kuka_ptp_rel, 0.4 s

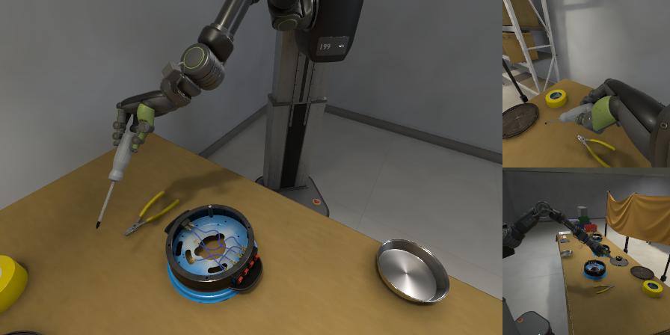R joints 134 18 -35 86 105 28 -11, 466 -597 289, 53 -40 -75, -56 -83 5, 18, tips 16 31 113, 25 63 113, 9 66 115, -12 41 61, -26 46 51. Torso joints 832. Camera 909 -435 579, -73 16 -66, 20 98 2

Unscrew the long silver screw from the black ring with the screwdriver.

PTP_REL {A1 0.94, A2 6.62, A3 17.97, A4 -12.41, A5 14.31, A6 27.06, A7 -34.53}
GRIP(2.6)
